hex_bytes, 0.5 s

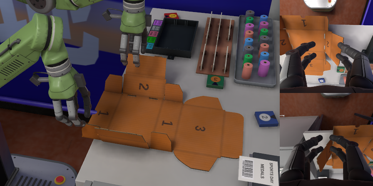R -167 696 749, 18 98 -5, 24 0 97, 17, tips 18 -17 146, 18 16 146, -18 17 147, -18 -17 146. L -21 656 978, -1 100 -4, 23 4 97, 59, tips 18 37 147, 18 -37 147, -18 -37 147, -18 37 147. Base. Camera 805, 0 63 77, 100 1 0

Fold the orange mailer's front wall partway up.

91DAD98847EA2A57F9FC08008597FD8007B67FF8007A57F68008537FE6D5431A3F7A38037FF879800800800800800800800800800800800800800800800
